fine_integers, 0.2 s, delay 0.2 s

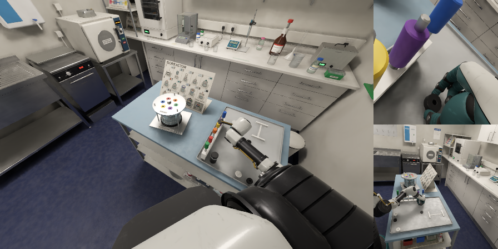R 376 -508 20, 0 0 -100, 68 -73 0, 11, tips 15 30 124, 16 68 125, 6 44 69, -10 40 61, -21 40 55. Base. Head -25 50. Camera 60 -38 688, 58 -27 -77, -42 -91 0
37640,-50769,1980,-29182,-11529,19,1098,1539,2968,12381,1615,6762,12513,637,4368,6877,-982,3993,6064,-2078,3979,5489,0,0,0,-4368,8714

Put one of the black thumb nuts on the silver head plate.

37670,-50778,3234,-29181,-11529,17,0,1619,3940,12113,1721,5717,12263,638,4372,6385,-982,4093,5764,-2115,4060,5172,-3,-5,0,-4347,8715
